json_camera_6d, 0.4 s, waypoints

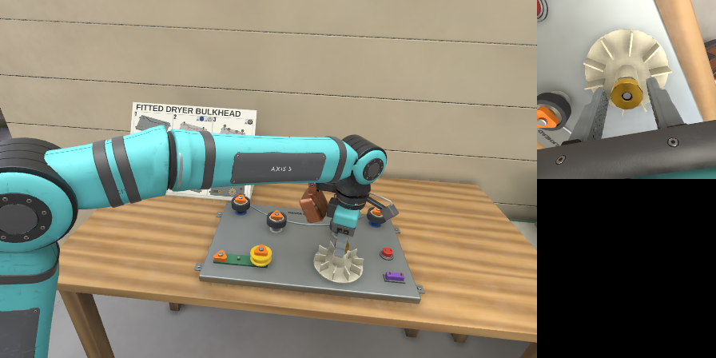R 174 155 750, -4 87 50, -38 45 -81, 46. Camera 595, 4 -86 -50
{"arm": {"position": [0.174, 0.155, 0.750], "rotation": [0.922, 0.221, -0.317, -0.385, 0.449, -0.806], "gripper": 0.046}}

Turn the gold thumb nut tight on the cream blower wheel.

{"arm": {"position": [0.173, 0.155, 0.750], "rotation": [0.901, 0.246, -0.358, -0.433, 0.440, -0.787], "gripper": 0.000}}
